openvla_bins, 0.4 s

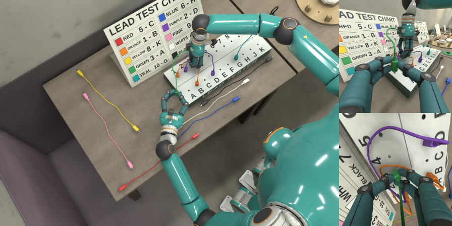R 101 -214 1417, -6 45 89, 32 85 -41, 1, tips 0 -10 144, 12 13 148, -12 3 145. L 27 -72 1295, 17 -87 46, 98 17 -6, 9, tips 0 12 144, 12 -14 145, -12 -14 147. Base. Camera 1351, 0 -32 -95

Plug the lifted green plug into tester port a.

128 128 128 128 128 128 49 128 107 134 128 148 132 128 147 132 128 128 128 128 128 128 0 128 128 128 128 128 128 128 128 128 128 128 128
